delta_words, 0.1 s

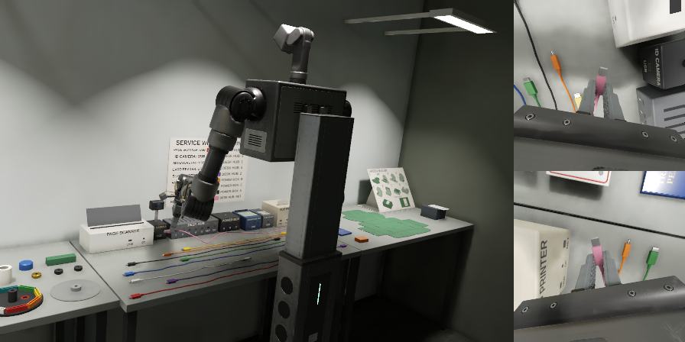R 300 601 2195, 11 97 20, 88 0 -47, 14. L -301 594 1753, -23 97 -4, -21 0 98, 14. Base. Camera 1436, 2 17 98, 99 -10 0

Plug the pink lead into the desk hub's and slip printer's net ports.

R up 3 near 1 tipnear 1 ccw 10 tipleft 1 close 14 L right 24 up 6 away 22 cw 10 tipright 1 close 14 B500500500
